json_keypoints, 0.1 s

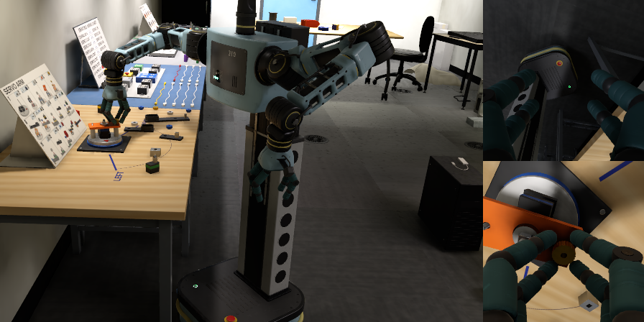R 324 -416 98, 0 0 -100, -100 -7 0, 12, tips 19 -14 131, 19 14 131, -19 14 131, -19 -14 131. L 280 437 136, -6 -17 -98, 94 -34 0, 54, tips 19 35 131, 19 -35 131, -19 -35 131, -19 35 131. Base. Camera 1052 1287 674, -58 -73 -37, -80 60 6
{"right": {"points": [323.2, -416.0, 218.5, 339.6, -415.2, 98.5, 307.5, -417.6, 98.4], "thumb": [18.7, -14.1, 131.1], "index": [18.6, 14.3, 131.3], "middle": [-18.6, 14.1, 131.1], "ring": [-18.6, -14.0, 130.8]}, "left": {"points": [286.6, 457.2, 254.5, 314.6, 424.4, 136.5, 244.8, 449.8, 136.3], "thumb": [18.6, 35.2, 131.3], "index": [18.6, -35.2, 131.4], "middle": [-18.6, -35.2, 131.4], "ring": [-18.6, 35.2, 131.4]}, "base": [0.0, 0.0, 0.000]}

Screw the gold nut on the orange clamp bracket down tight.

{"right": {"points": [323.1, -415.8, 218.9, 335.6, -405.7, 98.9, 311.5, -427.1, 99.0], "thumb": [19.0, -13.8, 131.6], "index": [18.6, 14.4, 131.3], "middle": [-18.6, 14.0, 131.2], "ring": [-18.6, -13.9, 131.0]}, "left": {"points": [286.6, 457.2, 254.5, 314.6, 424.4, 136.5, 244.8, 449.9, 136.2], "thumb": [18.6, 34.6, 131.5], "index": [18.6, -35.3, 131.5], "middle": [-18.6, -35.3, 131.5], "ring": [-18.6, 35.3, 131.5]}, "base": [-0.1, 0.1, 0.000]}
